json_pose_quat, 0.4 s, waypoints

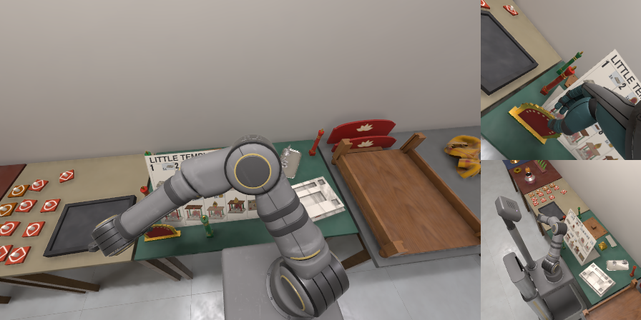R 268 399 130, -4 0 -100, 100 3 -4, 21, tips 13 23 105, 18 57 105, 4 56 105. Base. Camera 15 151 717, 62 -7 -78, -12 -99 0
{"arm": {"position": [0.268, 0.399, 0.130], "rotation": [0.012, -0.695, -0.719, 0.015], "gripper": 0.021, "thumb": [0.013, 0.023, 0.105], "index": [0.018, 0.057, 0.105], "middle": [0.004, 0.056, 0.105]}, "base": [0.000, 0.000, 0.000]}

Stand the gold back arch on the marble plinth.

{"arm": {"position": [0.267, 0.398, 0.085], "rotation": [0.014, -0.694, -0.719, 0.011], "gripper": 0.007, "thumb": [0.013, 0.030, 0.105], "index": [0.018, 0.049, 0.105], "middle": [0.004, 0.048, 0.105]}}
